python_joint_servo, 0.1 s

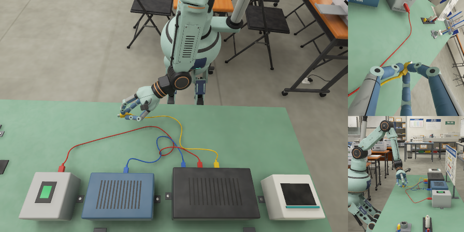R joints 14 34 125 66 -47 57, 408 -290 85, 26 -78 -57, -82 -49 30, 11, tips 0 -14 145, 10 6 144, -13 8 146. Torso joints 230. Base. Camera 806 -148 713, -53 6 -85, 2 100 6
arm.servo_j([0.241, 0.588, 2.186, 1.147, -0.828, 0.997])
arm.gripper.move(0.011)
arm.move_thumb(0.000, -0.014, 0.145)
arm.move_index(0.010, 0.006, 0.144)
arm.move_middle(-0.013, 0.008, 0.146)
torso.move(0.230)
base.move(0.000, 0.000, 0.000)

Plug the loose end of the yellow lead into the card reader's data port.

arm.servo_j([0.146, 0.544, 2.300, 0.990, -0.891, 1.165])
arm.gripper.move(0.009)
arm.move_thumb(0.000, -0.013, 0.145)
arm.move_middle(-0.012, 0.007, 0.145)
